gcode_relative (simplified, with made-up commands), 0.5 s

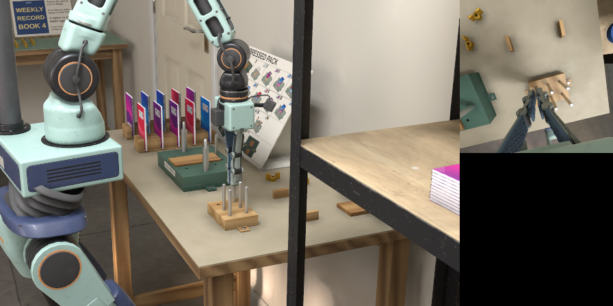R 349 -155 90, 0 0 -100, -13 -99 0, 6. Camera -421 -1491 662, 47 82 -32, 87 -49 0

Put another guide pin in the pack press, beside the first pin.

G91 G1 X22.7 Y52.1 Z62.7 A0.0 B0.0 C0.0 S0.0
